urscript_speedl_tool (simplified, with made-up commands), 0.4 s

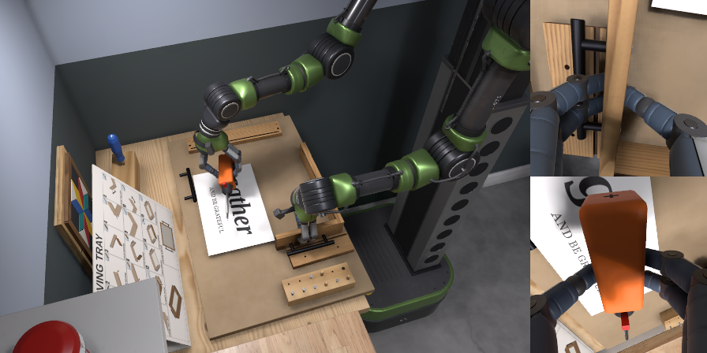R -136 959 818, 25 96 -13, 97 -25 5, 35, tips 0 -25 145, 12 27 146, -12 27 146. L 77 1039 662, -1 100 -9, -29 8 95, 9, tips 0 10 144, 12 -16 145, -12 -16 145. Base. Camera 1951, -2 77 64, 100 3 0

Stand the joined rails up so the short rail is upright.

right: speedl(in_tool([0.000, 0.001, 0.000, 0.00, 0.00, 0.00]), a=5)
right: rq_move(215)
right: set_thumb([0.000, 0.000, 0.000])
right: set_index([0.000, 0.000, 0.000])
right: set_middle([0.000, 0.000, 0.000])
left: speedl(in_tool([0.041, 0.040, -0.049, 0.00, 0.46, -0.03]), a=5)
left: rq_move(255)
left: set_thumb([0.000, 0.000, 0.000])
left: set_index([0.000, 0.000, 0.000])
left: set_middle([0.000, 0.000, 0.000])
set_base([0.000, 0.000, 0.000])
